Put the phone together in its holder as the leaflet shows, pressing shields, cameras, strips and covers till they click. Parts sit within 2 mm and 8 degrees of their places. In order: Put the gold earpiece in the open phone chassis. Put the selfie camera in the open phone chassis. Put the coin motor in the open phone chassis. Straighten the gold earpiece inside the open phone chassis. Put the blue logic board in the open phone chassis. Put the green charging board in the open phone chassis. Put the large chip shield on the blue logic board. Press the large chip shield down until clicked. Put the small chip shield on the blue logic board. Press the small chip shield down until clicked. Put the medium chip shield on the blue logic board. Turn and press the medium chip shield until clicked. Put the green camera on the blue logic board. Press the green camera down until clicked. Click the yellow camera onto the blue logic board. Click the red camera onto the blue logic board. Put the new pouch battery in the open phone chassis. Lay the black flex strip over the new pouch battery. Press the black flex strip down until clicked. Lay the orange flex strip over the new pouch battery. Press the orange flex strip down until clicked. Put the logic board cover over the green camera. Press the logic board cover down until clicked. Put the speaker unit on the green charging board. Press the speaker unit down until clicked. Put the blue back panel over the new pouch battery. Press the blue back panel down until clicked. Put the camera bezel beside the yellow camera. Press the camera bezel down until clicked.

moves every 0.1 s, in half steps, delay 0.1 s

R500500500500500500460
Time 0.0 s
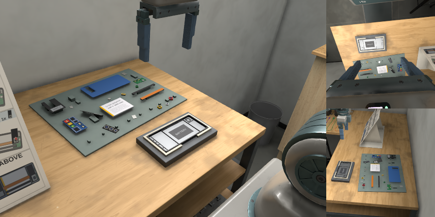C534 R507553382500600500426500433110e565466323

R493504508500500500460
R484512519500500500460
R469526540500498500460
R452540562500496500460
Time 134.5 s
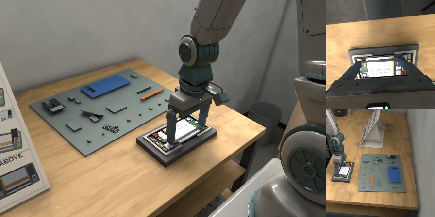C534 R525611389500600500426500433109e548474354

hold
hold
R500500500500500500460
R500500500500500500460
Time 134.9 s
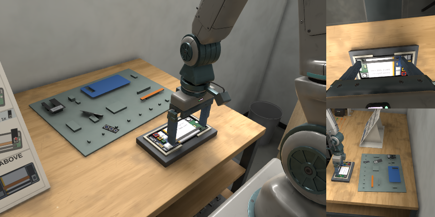C534 R525611388500600500426500433097e548474354

R500500500500500500460
R500500500500500500460
R500500500500500500460
R500500500500500500464
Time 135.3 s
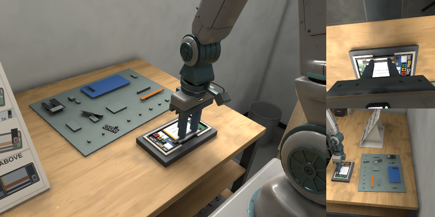C534 R525611388500600500426500433027e548474354

hold
hold
hold
R500508500
R500518500
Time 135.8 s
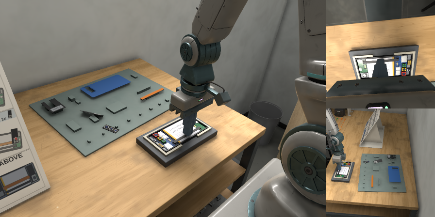C534 R525612388500600500426500433000e548475354

R500514500
R500510500
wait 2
R500502500
R499494502
R496486507
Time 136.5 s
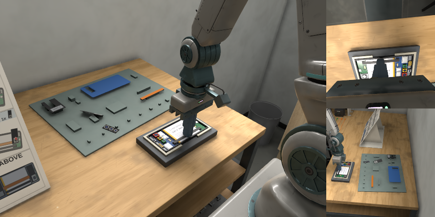C534 R525612388500600500426500433000e548475354

R493478516
R480480546500498500500
R466486577500496500540
R454494601500496500540
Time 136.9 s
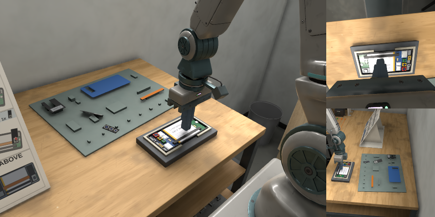C534 R522608395500600500427500432000e547476357

R449498609502496501540
R449500614502494501540
R448500615500494500540
R449500614500496500540
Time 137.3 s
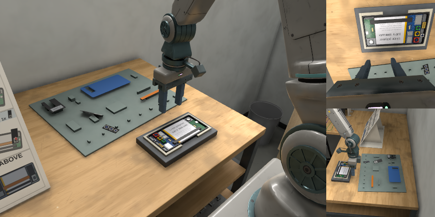C534 R511608419500600500429500429080e541485370

R450502608502496501530
R461506586502496501500
R470510562
R483508532
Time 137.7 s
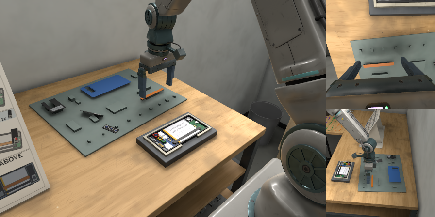C534 R501609439500600499431499427110e536495381

R494504510
hold
hold
hold
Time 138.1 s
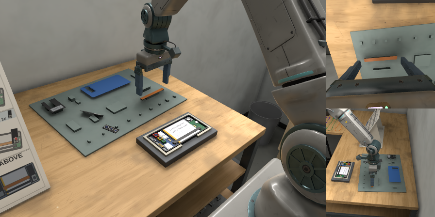C534 R500609442500600500431500427110e536497382

R500512500
R500522500
R500526500500498500500
R500524500
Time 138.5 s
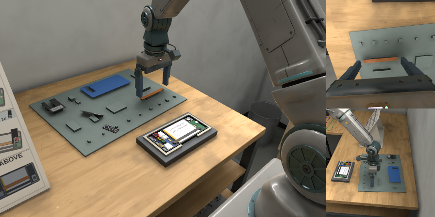C534 R500613442499600500431500427110e535498383

R500514500
hold
R500500500
R500500500500500500491
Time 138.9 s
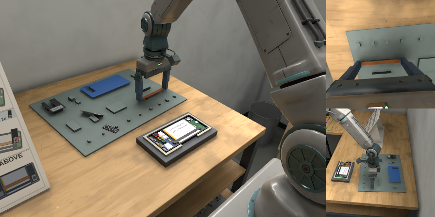C534 R500615442499600500432500427110e535499384

hold
hold
hold
R500500500502500501497
hold
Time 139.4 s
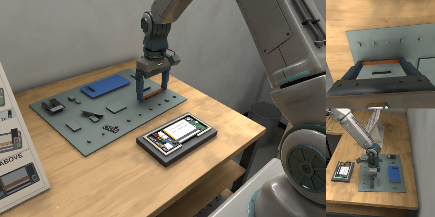C534 R500615442499600500432500427103e535499384

hold
hold
R500496500
R501492498
R503480495
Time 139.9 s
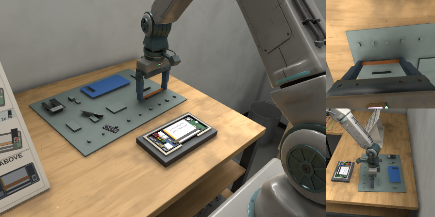C534 R500615442499600501432500427103e535498384

R505472487
R516468465500502500500
R528470437498504499500
R539478411498504499500
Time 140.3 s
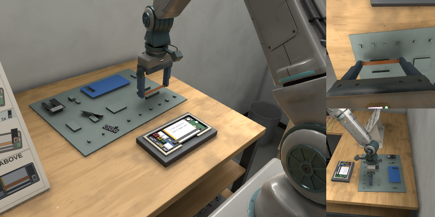C534 R502609437499600501431500428103e538491377

R546488392500504500500
R550496385500506500500
R551500384500506500500
R551504386500504500500
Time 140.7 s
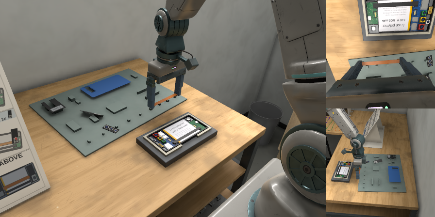C534 R512607414499600501428500430103e544480363

R548508391498504499500
R537514415498504499500
R525520443
R512518472
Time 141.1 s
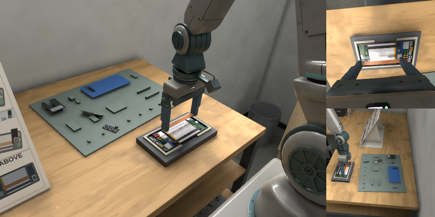C534 R522609393499600501426500432103e547475354

hold
hold
R500500500
hold
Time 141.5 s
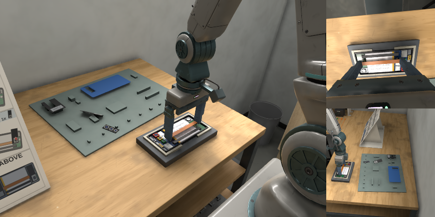C534 R523611391499600501426500432103e547475354

hold
R500502500
R500506500
R500508500
R499508502
R500506500
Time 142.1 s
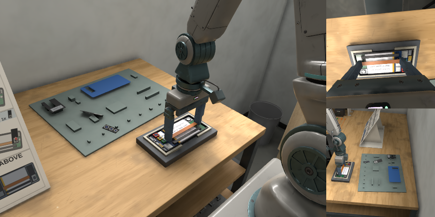C534 R523612391499600501426500432103e546476356

R500504500500502500503
hold
R500500500
R500494500498500499500
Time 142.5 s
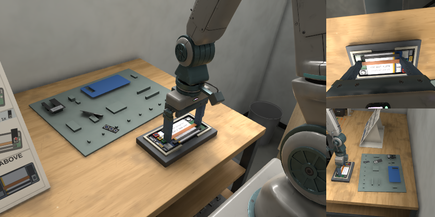C534 R523612391500600501426500433106e546476356

R499490502498500499460
R499492502500500500460
R500496500500500500460
R500498500500500500460
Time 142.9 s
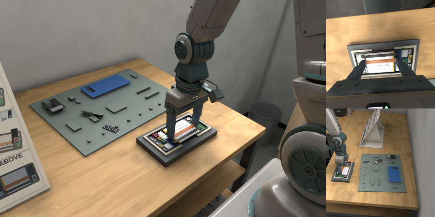C534 R522611391500600500426500433064e546475355

R500500500500500500460
R500500500500500500470
hold
hold
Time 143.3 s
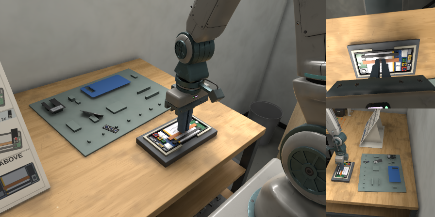C534 R522611391500600500426500433000e546475355

R500502500
R500510500
R500518500
R500514500
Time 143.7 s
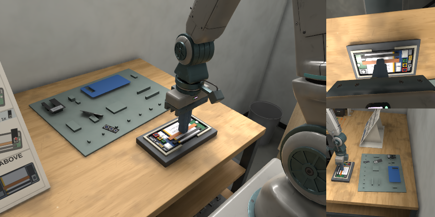C534 R522612391500600500426500433000e546476356

hold
hold
R500504500
R500496500
R495486501
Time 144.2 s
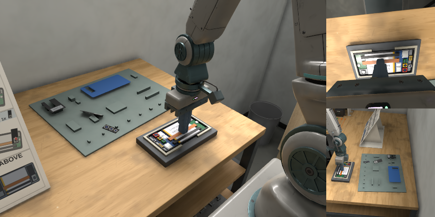C534 R522612391500600500426500433000e546476356

R484478504
R451478513
R419482522499498502540
R397490529499496502540
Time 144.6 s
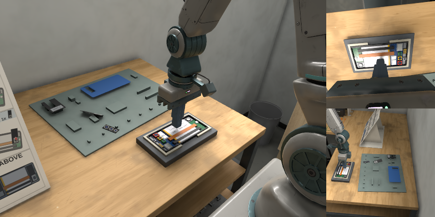C534 R513608394500600500426500432007e543476355

R387496530500496500540
R379500531500498500514
R379500531500498500500
R381500532
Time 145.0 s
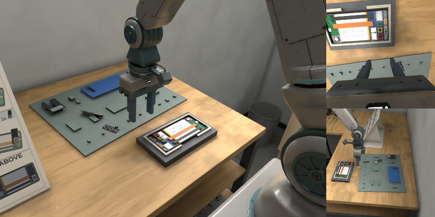C534 R487607400500600499428499431051e530483360

R381500532502496501500
R378500532501496503500
R379500531501496503500
R381500532
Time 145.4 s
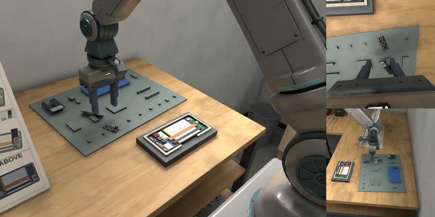C534 R461607407499600499429499429051e517494365

R379502531502496501500
R381502532
R388502529
R411506524501498503500
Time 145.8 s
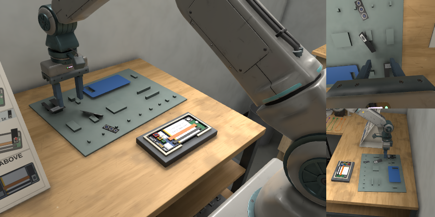C534 R436608413500600499431499428051e503511369

R437508516
R466506510
R488504504
hold
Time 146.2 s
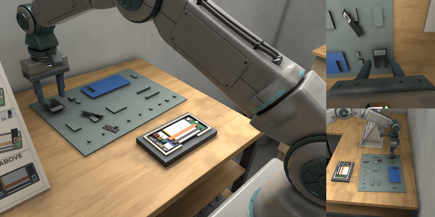C534 R427609415499600499431499427051e498521370

hold
hold
R500510500
R500520500499500497500
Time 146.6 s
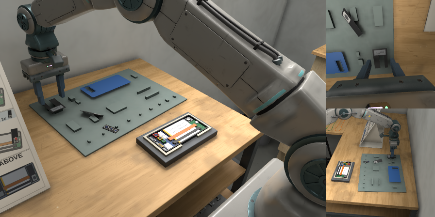C534 R427610415498600500431499427051e498521370

R501526498
R500522500
R503514499
hold
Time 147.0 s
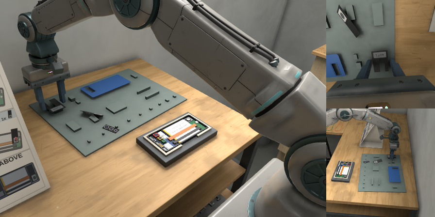C534 R428614415500600499431499427051e497523371

hold
R500498500500500500488
hold
hold
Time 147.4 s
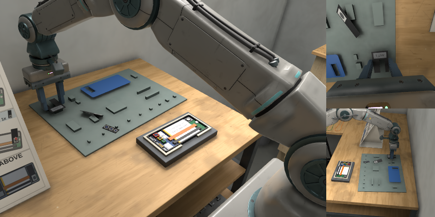C534 R428614415500600499431499427043e497523371

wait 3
R500496500
R500490500
R503482499
R509476496
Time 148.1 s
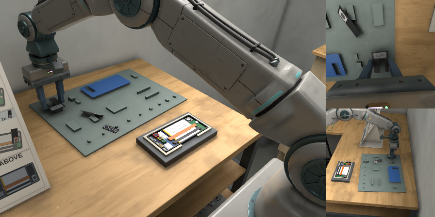C534 R428612415500600499431499427043e497522370

R533468487
R558464476500502500500
R586474465
R603488459500502500500
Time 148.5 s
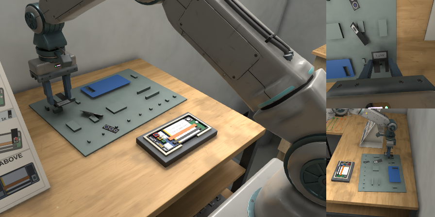C534 R439606410499600500431499428043e505507367

R611496454498502499500
R612498453498504499500
R609500453
R609500453499504497500
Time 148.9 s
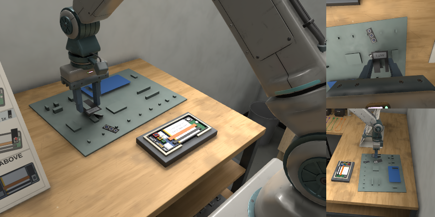C534 R463606401499600500429499429043e518491361

R612500453499504497500
R610500452
R609500453500504500500
R608502455
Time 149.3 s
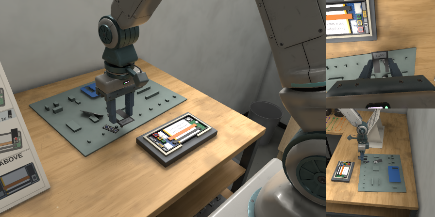C534 R487606391499600500427500431043e531480354

R607504457498502499500
R599508459498502499500
R575516468
R547520479
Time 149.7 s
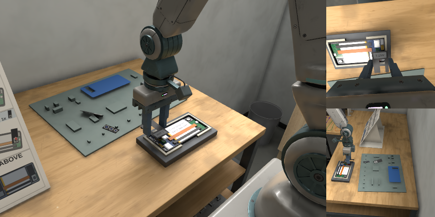C534 R507607382499600500426499432043e541475349

R521516492
R507508497
hold
R500500500
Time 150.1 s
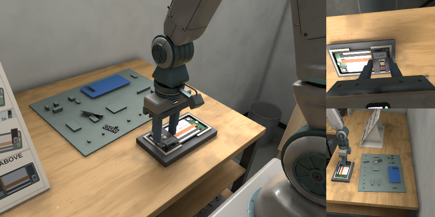C534 R510610381500600500426500432043e541475350

hold
R499500502500502500500
R500500500
hold
R500500500
R499502502
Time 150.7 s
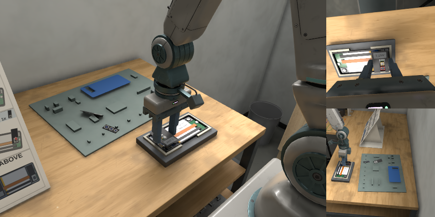C534 R510610381500600500426500433043e541475350

R499506502
R500508500
R500508500
R500506500
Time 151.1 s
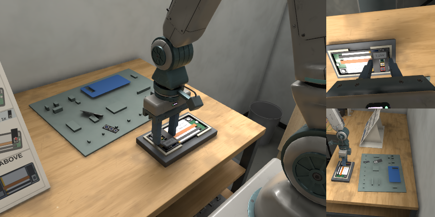C534 R510611381500600500426500433043e540475351

R500504500500500500510
R500502500500500500506
hold
hold
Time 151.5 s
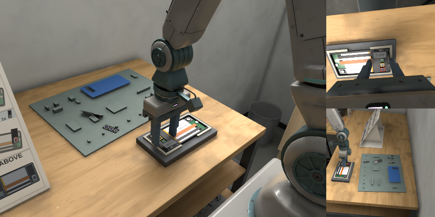C534 R510612381500600500426500433049e540476351

hold
R500496500
R500494500
R498494499
R494496499
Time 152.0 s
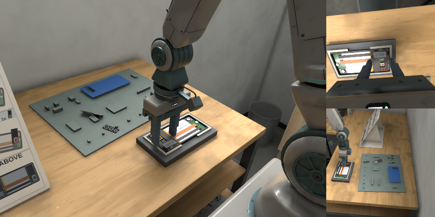C534 R510611381500600500426500433049e540475351

hold
hold
hold
R500500500500500500471
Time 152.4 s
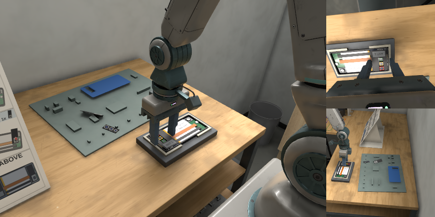C534 R509611381500600500426500433049e540475350

hold
hold
hold
R500506500
R500516500
